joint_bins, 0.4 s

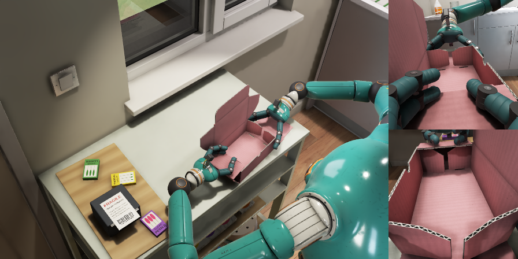R joints 55 64 -44 100 135 -50 9, 461 -90 46, -4 93 -37, 100 5 0, 126, tips 0 -81 143, 12 80 144, -12 78 145. L joints 38 59 -25 107 136 -50 1, 443 97 88, 5 -99 -15, -99 -3 -15, 30, tips 0 24 146, 12 -23 147, -12 -22 147. Torso joints 411. Base. Camera -142 800 1242, 49 -45 -75, -66 -75 2

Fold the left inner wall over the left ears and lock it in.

127 129 128 130 128 129 128 254 128 127 127 128 129 127 128 129 127 141 134 138 113 134 99 120 0 128 110 121 128 142 123 128 140 123 128 128 128 128
